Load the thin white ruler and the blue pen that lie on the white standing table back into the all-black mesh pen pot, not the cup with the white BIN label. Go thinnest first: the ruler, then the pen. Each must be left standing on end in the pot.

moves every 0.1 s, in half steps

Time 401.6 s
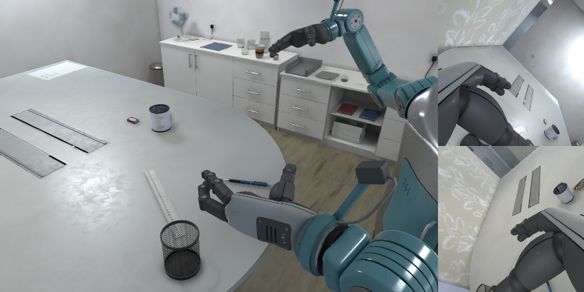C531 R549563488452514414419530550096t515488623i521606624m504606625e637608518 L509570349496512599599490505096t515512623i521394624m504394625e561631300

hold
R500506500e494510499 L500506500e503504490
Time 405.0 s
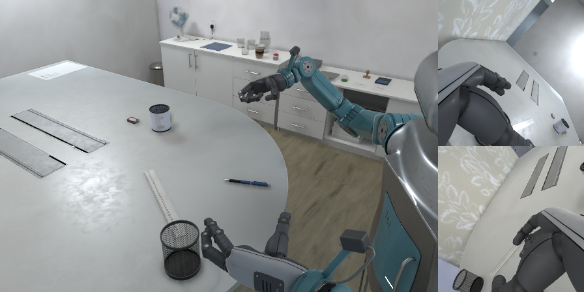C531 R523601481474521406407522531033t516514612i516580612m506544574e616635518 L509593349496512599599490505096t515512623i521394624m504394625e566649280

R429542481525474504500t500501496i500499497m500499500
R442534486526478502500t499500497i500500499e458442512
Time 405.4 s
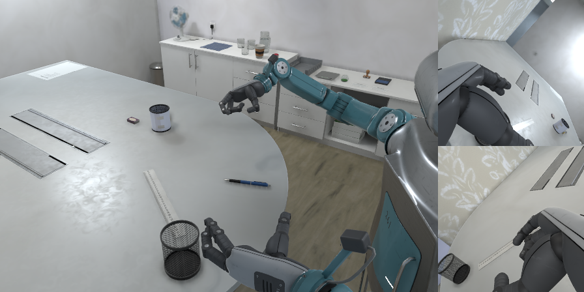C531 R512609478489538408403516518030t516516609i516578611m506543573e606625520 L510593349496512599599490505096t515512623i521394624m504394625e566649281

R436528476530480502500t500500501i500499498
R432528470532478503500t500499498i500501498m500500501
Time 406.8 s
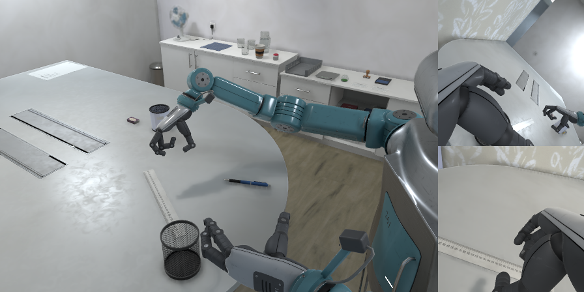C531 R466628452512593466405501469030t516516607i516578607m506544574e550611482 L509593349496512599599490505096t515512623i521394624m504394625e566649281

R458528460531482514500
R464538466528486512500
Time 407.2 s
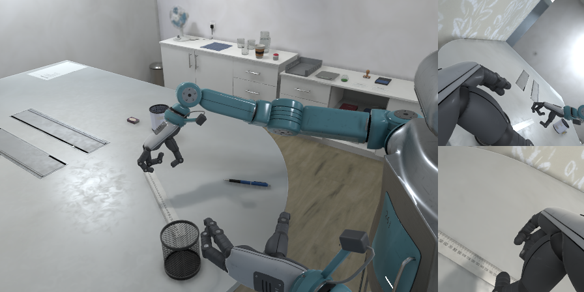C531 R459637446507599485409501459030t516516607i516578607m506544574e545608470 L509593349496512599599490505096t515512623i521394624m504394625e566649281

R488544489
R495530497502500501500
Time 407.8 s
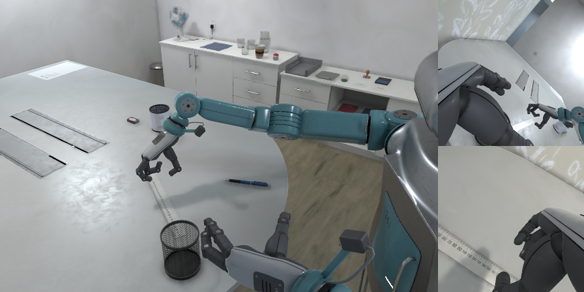C531 R458643445506599488409500459030t516516607i516578607m506544574e545611468 L509593349496512599599490505096t515512623i521394624m504394625e566649281

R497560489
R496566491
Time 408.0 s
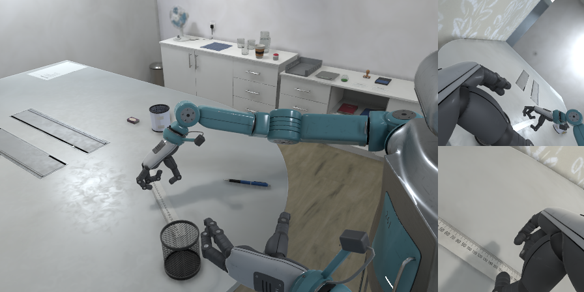C531 R457650444506599488409501459030t516516607i516578607m506544574e545615468 L509593349496512599599490505096t515512623i521394624m504394625e566649281

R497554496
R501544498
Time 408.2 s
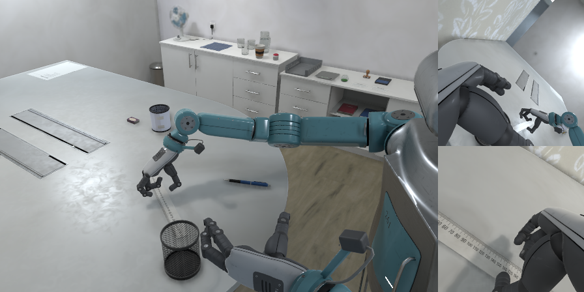C531 R457656443506599488409501459030t516516607i516578607m506544574e545618468 L509593349496512599599490505096t515512623i521394624m504394625e566649281

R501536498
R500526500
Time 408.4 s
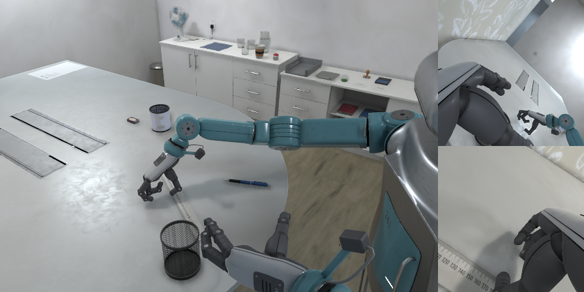C531 R457659443506599488409500459030t516516607i516578607m506544574e546620468 L509593349496512599599490505096t515512623i521394624m504394625e566649281

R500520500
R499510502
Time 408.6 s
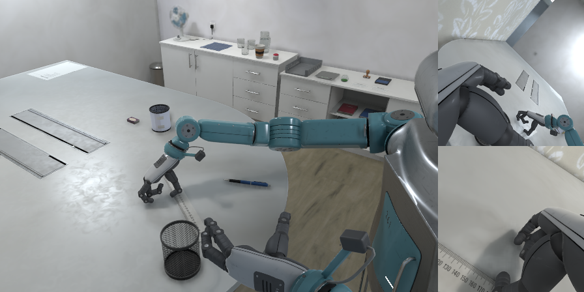C531 R457660443506599488409500459030t516516607i516578607m506544574e546621468 L510593349496512599599490505096t515512623i521394624m504394625e566649281

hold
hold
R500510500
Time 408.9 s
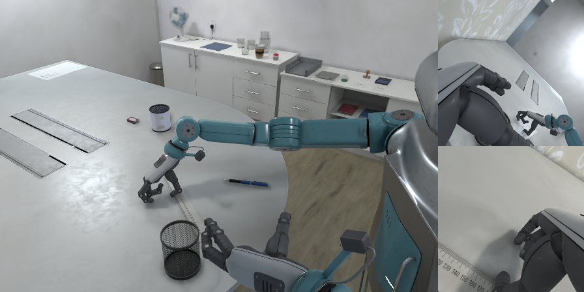C531 R457660443506599488409500459030t516516607i516578607m506544574e546620467 L510593349496512599599490505096t515512623i521394624m504394625e566649281

hold
hold
R499496502
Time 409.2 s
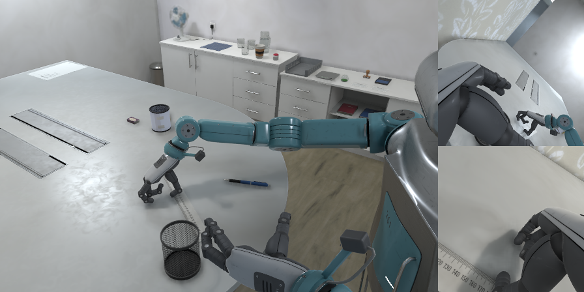C531 R457660443506599488409501459030t516516607i516578607m506544574e546620467 L510593349496512599599490505096t515512623i521394624m504394625e566649281

R502478501
R521460495e515504541
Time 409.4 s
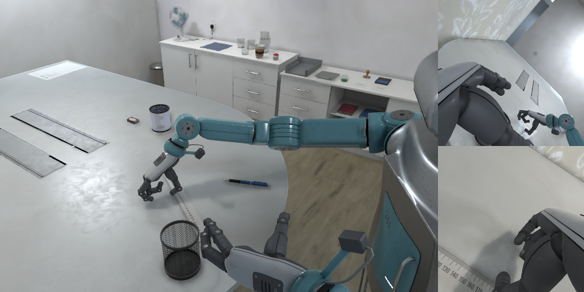C531 R458657443506599488409501459030t516516607i516578607m506544574e546620468 L509593349496512599599490505096t515512623i521394624m504394625e566649281

R545458492e525518565
R559480490e531530566
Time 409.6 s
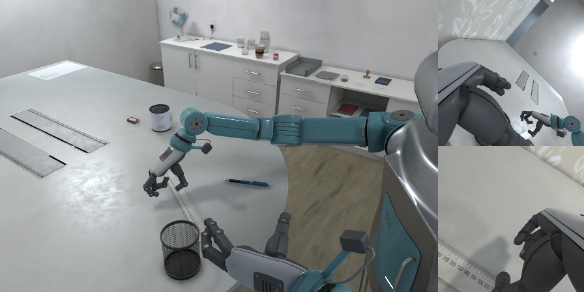C531 R463653442505599488409500459030t516516607i516578607m506544574e548622475 L509593349496512599599490505096t515512623i521394624m504394625e566649281

R557500489e532532555
R546518490
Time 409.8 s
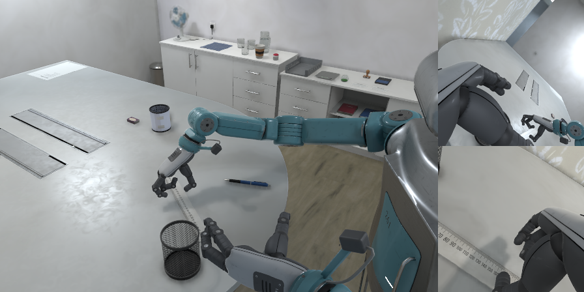C531 R469654441505599488409500459030t516516607i516578607m506544574e552625481 L509593349496512599599490505096t515512623i521394624m504394625e566649281

R531526493
R515528497
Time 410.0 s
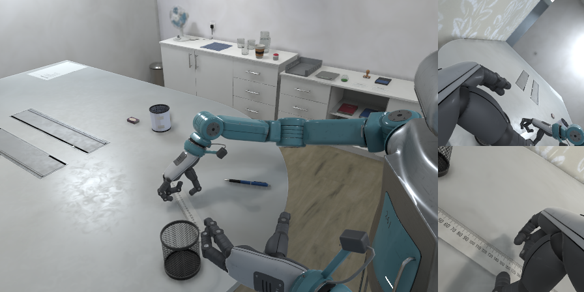C531 R472657440506599488409500459030t516516607i516578607m506544574e554628484 L509593349496512599599490505096t515512623i521394624m504394625e566649281

R507526499
R504522500
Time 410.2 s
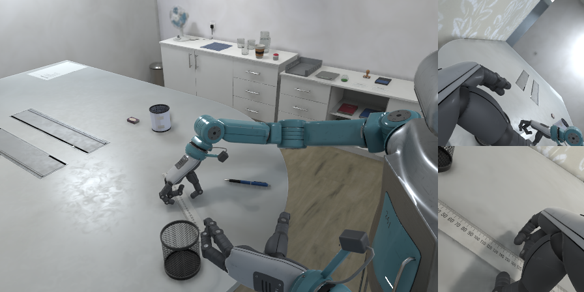C531 R473660440506599488409500459030t516516607i516578607m506544574e555630484 L509593349496512599599490505096t515512623i521394624m504394625e566649281

R503516499
R500510500
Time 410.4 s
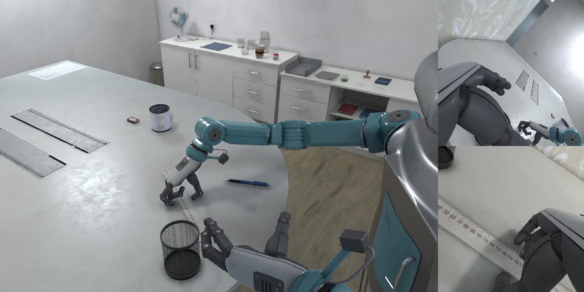C531 R473661440506599488409500459030t516516607i516578607m506544574e556631484 L509593349496512599599490505096t515512623i521394624m504394625e566649281

hold
hold
hold
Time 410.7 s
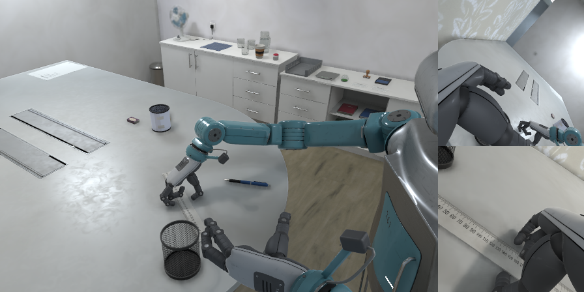C531 R473661440506599488409500459030t516516607i516578607m506544574e556631484 L509593349496512599599490505096t515512623i521394624m504394625e566649281

Rt501505499i501495500
hold
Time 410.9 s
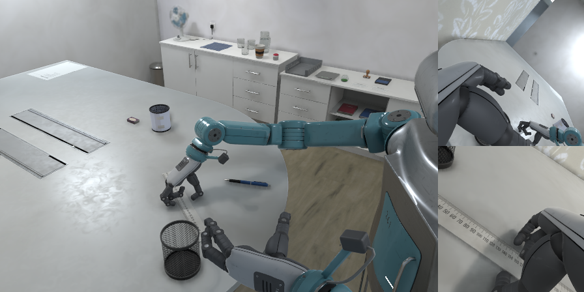C531 R473661440506599488409500459027t516518606i516576607m506544574e556631484 L509593349496512599599490505096t515512623i521394624m504394625e566649281

Ri501495500
Rt500504500i500495500
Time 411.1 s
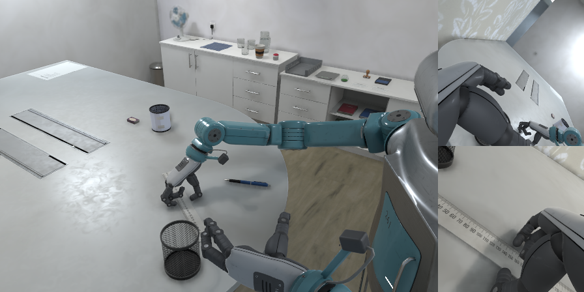C531 R473661440506599488409500459023t517520606i517573607m506544574e556631484 L509593349496512599599490505096t515512623i521394624m504394625e566649281

hold
Ri500495501
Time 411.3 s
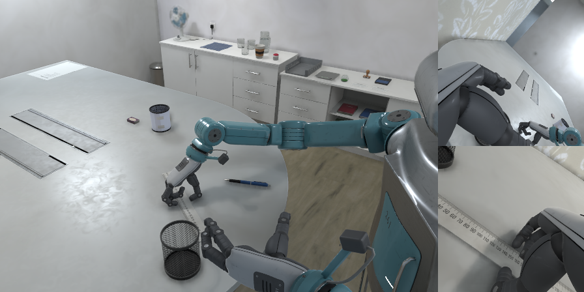C531 R473661440506599488409500459020t516522606i517570607m506544574e556631484 L509593349496512599599490505096t515512623i521394624m504394625e566649281

Rt500502500i500496500
Ri500495500
Rt500499500i500499500
Rt500502499i500498499m500500498
Rt500503499i500497498m500500497
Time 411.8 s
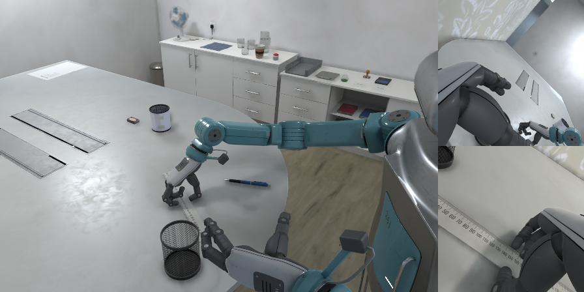C531 R473661440506599488409500459019t517522606i517568607m506544573e556631484 L509593349496512599599490505096t515512623i521394624m504394625e566649281

Rt500504499m500500497
Ri501496499m500500497
Rm500500497
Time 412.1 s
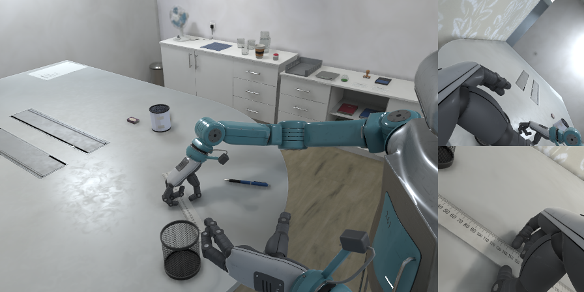C531 R473661440506599488409500459018t517523606i517569607m506544571e556631484 L509593349496512599599490505096t515512623i521394624m504394625e566649281

Rm500500497
R500500500
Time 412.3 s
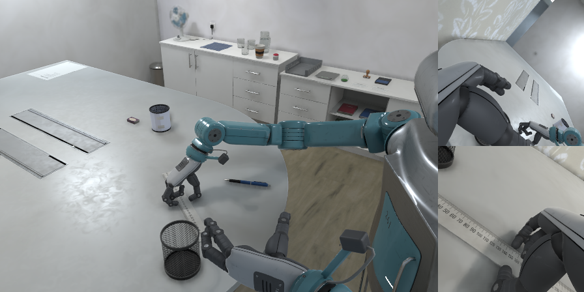C531 R473661440506599488409500459018t517523606i517569608m506544569e556631484 L509593349496512599599490505096t515512623i521394624m504394625e566649281

R500494500t500502499m500500497
R498486499
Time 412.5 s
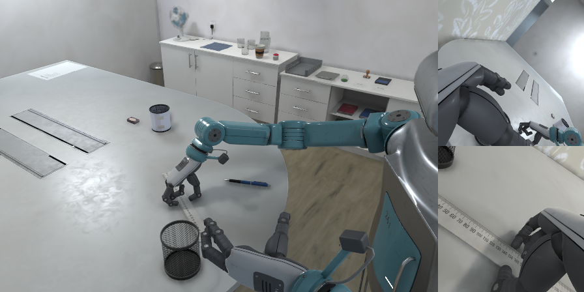C531 R473661441506599488409500459018t517524606i517569608m506544568e556631484 L509593349496512599599490505096t515512623i521394624m504394625e566649281

R498478499
R501472498m500501498
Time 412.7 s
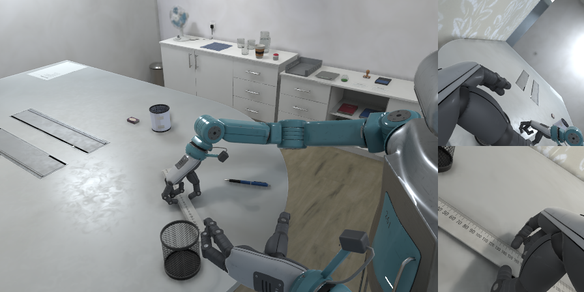C531 R473658440506599488409500459018t517523607i517569608m506544566e555630484 L509593349496512599599490505096t515512623i521394624m504394625e566649281

R499466497
R497456496
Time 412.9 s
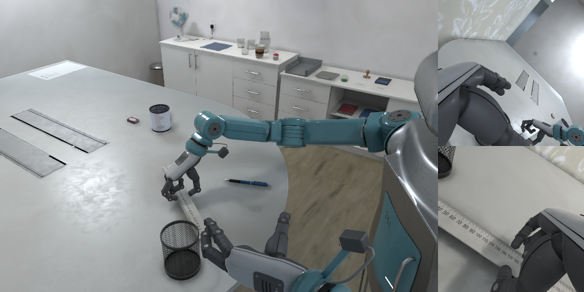C531 R473655440506599488409500459018t517523607i517569608m506545565e555628484 L509593349496512599599490505096t515512623i521394624m504394625e566649281

R497446494500498500500
R496432487505496503500
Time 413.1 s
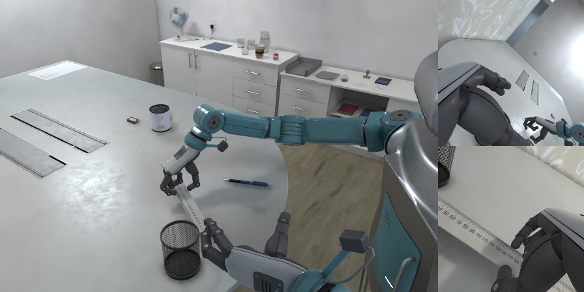C531 R472649440506599488409500458018t517524607i517569608m506545565e553625483 L509593349496512599599490505096t515512623i521394624m504394625e566649281

R493416478511492506500
R492408471518486509500
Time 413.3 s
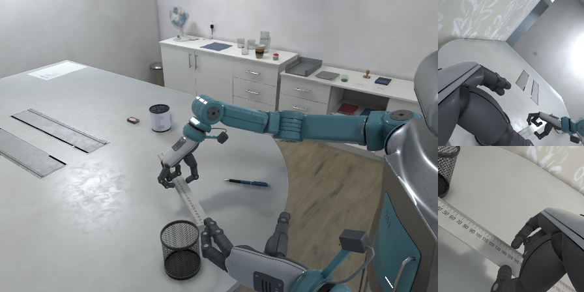C531 R472641438504600491410500456018t517524607i517569608m506545565e551620481 L509593349496512599599490505096t515512623i521394624m504394625e566649281

R492410467523482512500
R492418464526480516500
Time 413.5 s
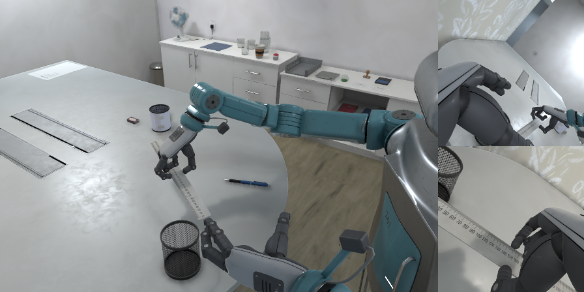C531 R471631434500600500413500450018t517524607i517569608m506545565e548613477 L509593349496512599599490505096t515512623i521394624m504394625e566649281

R489424460526480516500
R487428460525480517500
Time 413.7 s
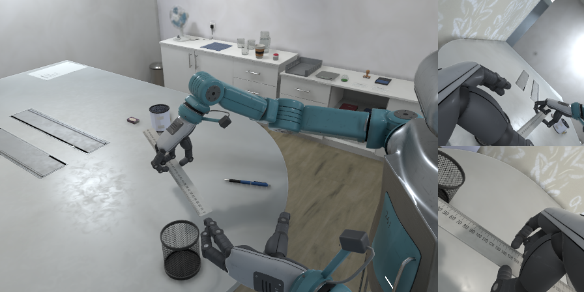C531 R469622431494599509417500444018t517524607i517569608m506545565e546607472 L509593349496512599599490505096t515512623i521394624m504394625e566649281

R489432456524478519500
R489438456523478521500
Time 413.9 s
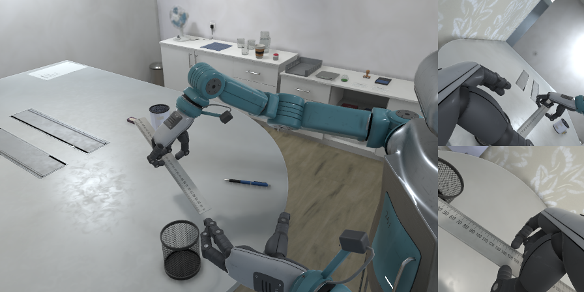C531 R468615426486597517422500437018t517524607i517569608m506545565e545602467 L509593349496512599599490505096t515512623i521394624m504394625e566649281

R489440456523480521500
R487444455522480523500
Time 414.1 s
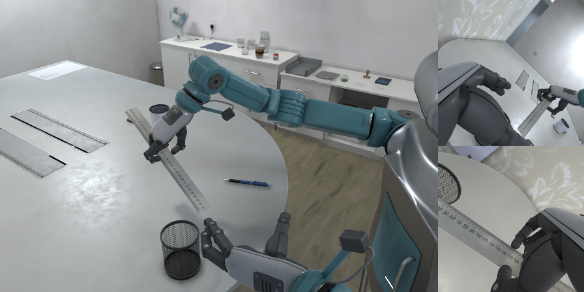C531 R466609422477594524427500432018t517524607i517569608m506545565e545597463 L509593349496512599599490505096t515512623i521394624m504394625e566649281

R488448453522480523500e500462464
R488454453519480524500e502470470
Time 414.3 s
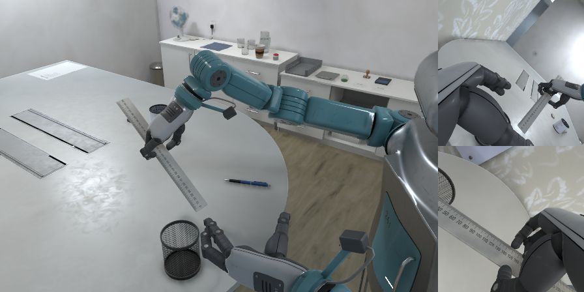C531 R464603417468590530432500426018t517524607i517569608m506545565e544593459 L509593349496512599599490505096t515512623i521394624m504394625e566649281

R487458455519478524500e503474472
R488464458518478525500e500486478
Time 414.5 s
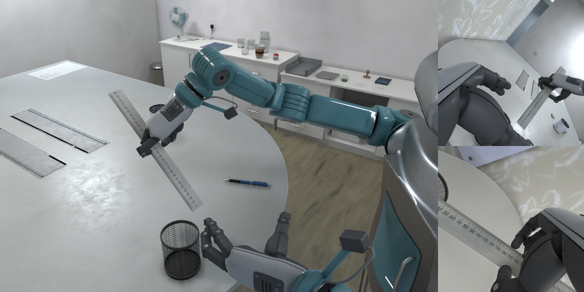C531 R463598413458584533439500421018t517524607i517569608m506545565e545590455 L509593349496512599599490505096t515512623i521394624m504394625e566649281

R490468459518480525500e499492479
R490474459516480526500e499494488
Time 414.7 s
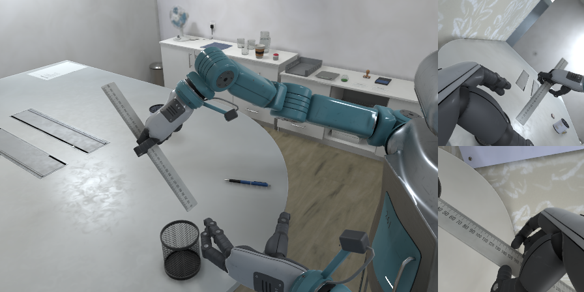C531 R461594408447577535445501417018t517524607i517569608m506545565e545590453 L509593349496512599599490505096t515512623i521394624m504394625e566649281

R490478459514482525500e499500488
R489486460511486522500e498502486
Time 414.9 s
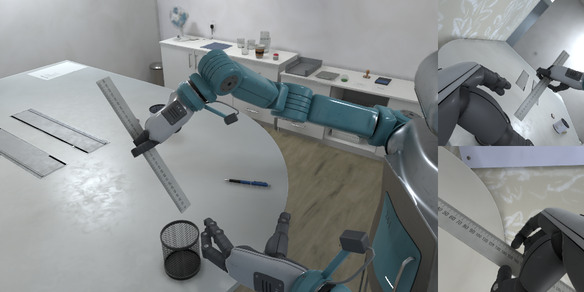C531 R460591404438570536450500413018t517524607i517569608m506545565e545589452 L509593349496512599599490505096t515512623i521394624m504394625e566649281

R487494455509490518500
R487506460505496512500
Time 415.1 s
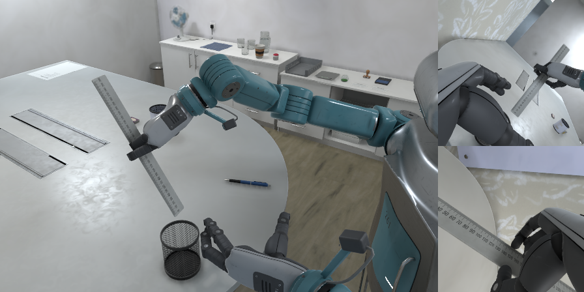C531 R458590399432564535454500411018t517524607i517569608m506545565e545589450 L509593349496512599599490505096t515512623i521394624m504394625e565649281

R491522473502498505500
R495524488
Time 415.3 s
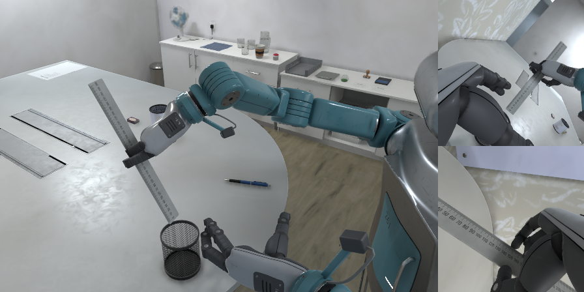C531 R457592396430562536454500411018t517524607i517569608m506545565e544591447 L509593349496512599599490505096t515512623i521394624m504394625e565649281

R496514498
hold
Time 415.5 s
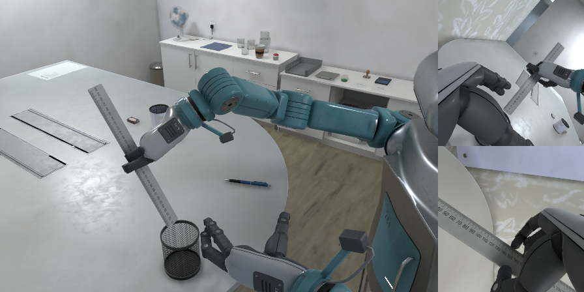C531 R456594395430562535455500411018t517524607i517569608m506545565e544592447 L509593349496512599599490505096t515512623i521394624m504394625e565649281

hold
R500500500
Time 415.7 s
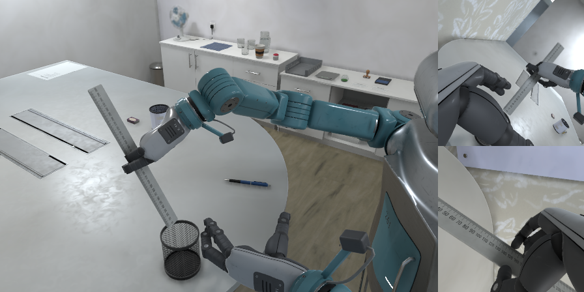C531 R456594395430562535455500411018t517524607i517569608m506545565e544592447 L509593349496512599599490505096t515512623i521394624m504394625e565649281

R504512500
R511530497
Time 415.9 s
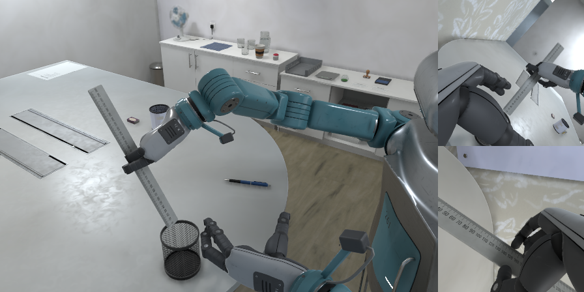C531 R457595395430562535455500411018t517524607i517569608m506545565e544592448 L509593349496512599599490505096t515512623i521394624m504394625e565649281

R516548495
R520560492
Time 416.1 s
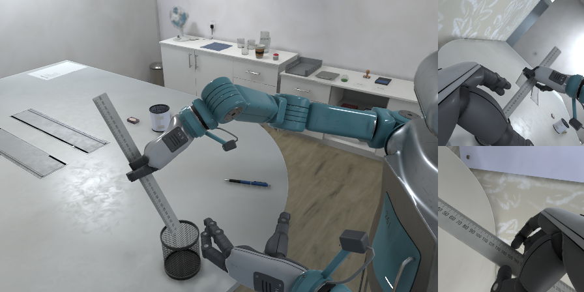C531 R458600395430562535455500411018t517524607i517569608m506545565e543596450 L509593349496512599599490505096t515512623i521394624m504394625e565649281

R521564490
R522566489
